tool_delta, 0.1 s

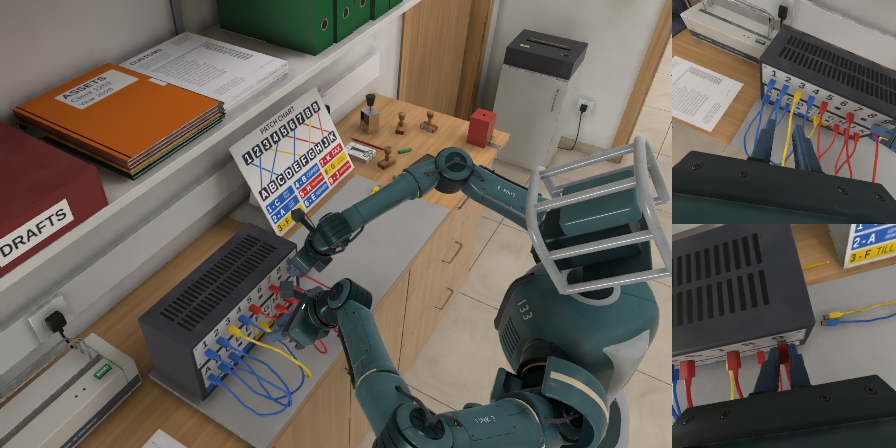R -99 986 956, -45 85 28, 54 1 84, 14. L -117 899 706, -67 70 25, 35 0 94, 25. Base. Camera 1150, 0 66 75, 100 0 0

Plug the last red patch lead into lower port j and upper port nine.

R507501506500501500487 L500500501 B500500500
